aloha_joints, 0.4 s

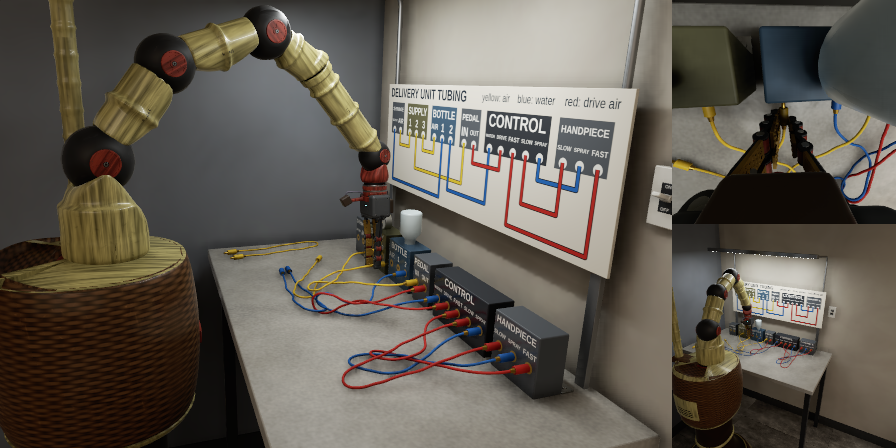R joints -15 37 24 77 -8 43 21, 675 146 61, 1 -10 -100, 0 -100 10, 13. Torso joints 258. Base. Camera 128 -1084 516, 32 91 -26, 94 -33 2
[-0.262, 0.648, 0.417, 1.339, -0.140, 0.756, 0.368, 0.10, 0.258, 0.000, 0.000, 0.000]

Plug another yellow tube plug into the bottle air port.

[-0.257, 0.682, 0.395, 1.291, -0.134, 0.791, 0.356, 0.00, 0.257, 0.000, 0.000, 0.000]
